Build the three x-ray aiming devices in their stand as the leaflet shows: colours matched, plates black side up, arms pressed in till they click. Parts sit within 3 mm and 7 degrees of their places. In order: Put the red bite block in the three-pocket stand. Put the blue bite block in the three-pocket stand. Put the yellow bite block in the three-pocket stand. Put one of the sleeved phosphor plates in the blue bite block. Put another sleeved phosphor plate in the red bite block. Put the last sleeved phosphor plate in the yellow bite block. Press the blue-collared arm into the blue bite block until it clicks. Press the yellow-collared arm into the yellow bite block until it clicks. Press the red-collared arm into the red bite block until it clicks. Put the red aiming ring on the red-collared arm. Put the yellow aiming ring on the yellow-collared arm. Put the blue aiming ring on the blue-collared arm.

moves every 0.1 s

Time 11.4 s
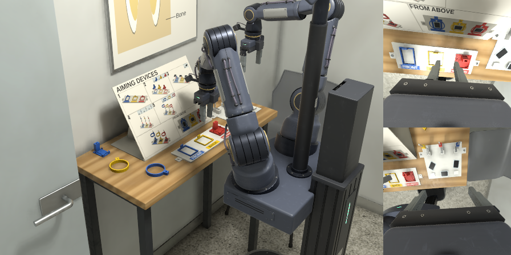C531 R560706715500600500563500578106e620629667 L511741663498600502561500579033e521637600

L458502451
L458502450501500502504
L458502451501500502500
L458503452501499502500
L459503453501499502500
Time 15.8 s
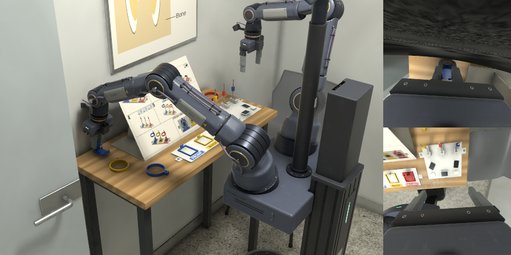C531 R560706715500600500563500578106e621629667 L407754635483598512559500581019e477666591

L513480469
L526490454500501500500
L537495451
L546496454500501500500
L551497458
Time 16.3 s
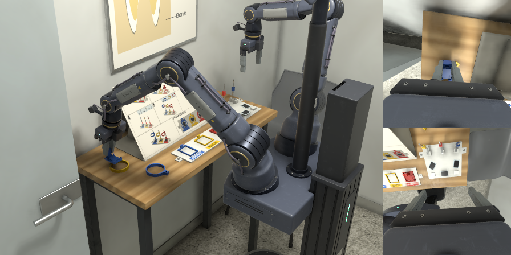C531 R560706715500600500563500578106e621629667 L425749613482598513560500580019e488647575

L553497459500501499500
L555497463
L557497474499501499500
L559497495
L557497518500501499500
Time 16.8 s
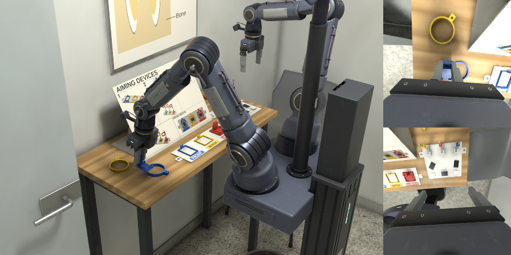C531 R560706715500600500563500578106e620629668 L455748602483598513561500579019e505634561

L553497535
L547497543
L546498547500501500500
L545497547500501500500
L545498546
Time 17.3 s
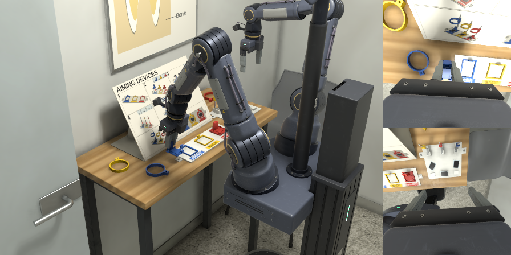C531 R560706715500600500563500578106e620629668 L481747626483598513562501578019e514630572

L540502541500501500500
L529510529
L515516515
L506512506501500499500
hold
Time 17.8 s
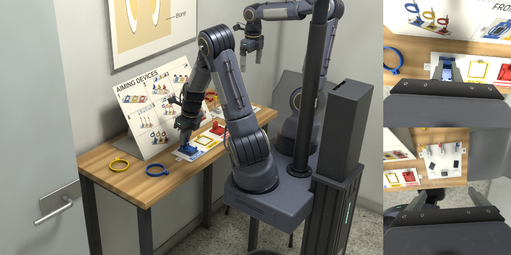C531 R560706715500600500563500578106e620629668 L491752638484598513563500578019e518632586

hold
hold
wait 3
L500500500
L499501500
L499502500499500500500
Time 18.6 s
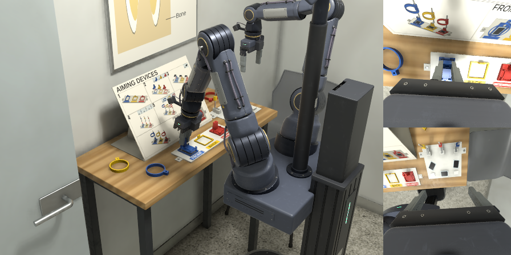C531 R560706715500600500563500578106e620629668 L491752638484598513563500578019e517632586

L500504500
L500505499
L500505499
L501504499
L501502499
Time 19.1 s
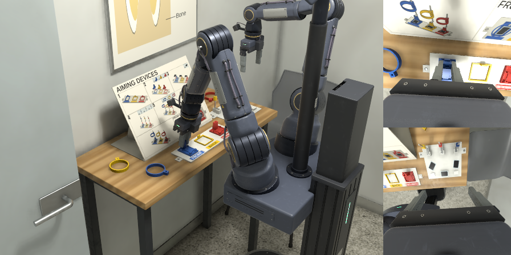C531 R560706715500600500563500578106e620629668 L491755638484598512563501578019e517633589

hold
hold
L500500499500500500514
hold
hold
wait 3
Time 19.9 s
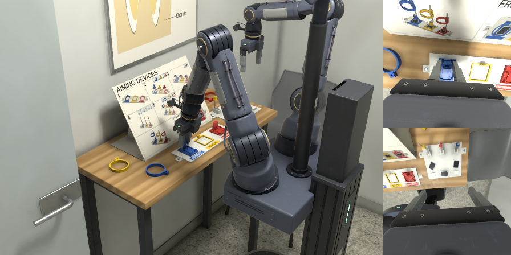C531 R560706715500600500563500578106e620629668 L491755638484598512563501578033e517633589

hold
hold
R498501500500499500494 L501497499
R489506503500495501500 L501485499500502499500
R477513507500491503483 L498475497498506499507
R463520511500486504500 L487477491495515498500
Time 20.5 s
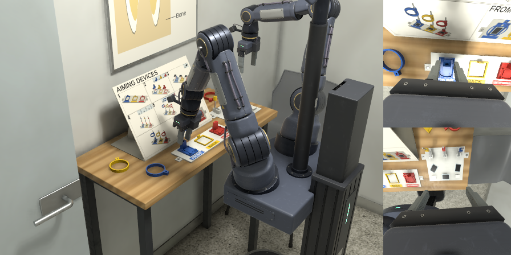C531 R555709717498600500557501582089e616630670 L490749638485598511566501575033e517632584

R454525515500482505490 L475485485493522496521
R448528516501480505500 L460496478494519496500
R448529516501480506489 L450503473495513497520
R449528516502480506500 L446506472496510498500
R450528517503480506489 L447506472497510498514
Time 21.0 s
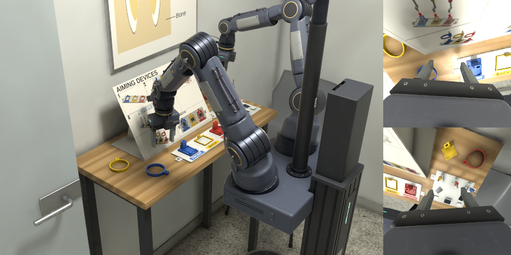C531 R528724726489599498524504597068e594637685 L468747626494600505585503552067e503636575

R449528517502480506500 L446507471498510498500
R450529516502481506492 L446507472498510498513
R454533515503483506500 L447506473497510498500
R461535513503485505500 L451505474498510499506
R478531507502491504500 L464504480499507499500
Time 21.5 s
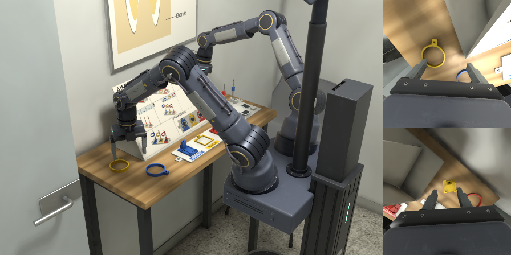C531 R502742734481598496490502599049e575654698 L439751611499600501594500535100e489645571

R492525503 L475503486499505499500
R499512501501499501500 L489501494
L498499498
hold
hold
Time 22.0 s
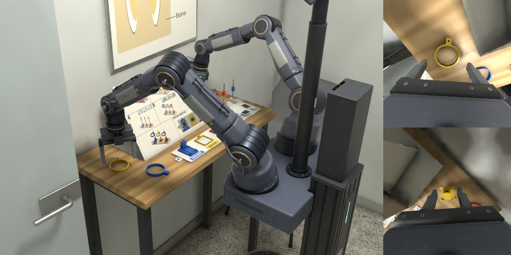C531 R500748735479598497486500599049e573658700 L433752607500600500595499531100e486648570

hold
hold
L501500500
L501500501
hold
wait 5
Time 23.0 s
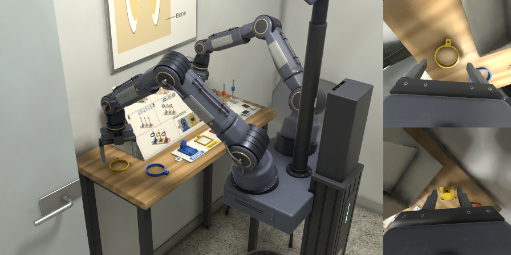C531 R500748735479598497486500599049e573658700 L433752608500600500595500531100e486648571

R502509498500500500484
R503518498
R503520498500501500500
R502516499
R501509499 L501499499
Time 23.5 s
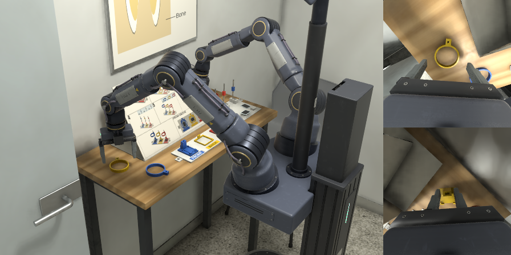C531 R500757734480598497487500599033e572660701 L433752608500600500595500531100e486648570

hold
hold
R501499500500500500467
hold
hold
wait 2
